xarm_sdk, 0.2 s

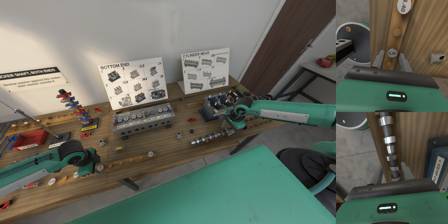R 360 -496 878, 0 0 -100, 100 -2 0, 52. L 404 266 846, 0 0 -100, 100 -3 0, 44. Base. Camera 126 -26 1478, 62 -22 -75, -33 -94 0
right.set_servo_cartesian([360.5, -495.9, 878.2, -179.9, 0.2, 89.1])
right.set_gripper_position(404)
left.set_servo_cartesian([404.0, 265.6, 846.0, 179.8, -0.1, 88.5])
left.set_gripper_position(343)
base.move(0.0, 0.0, 0.0)

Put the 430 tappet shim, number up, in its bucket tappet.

right.set_servo_cartesian([360.9, -496.2, 878.0, -179.9, 0.2, 89.1])
left.set_servo_cartesian([404.1, 265.3, 843.3, 179.9, -0.1, 88.5])
base.move(-0.1, 0.1, 0.0)
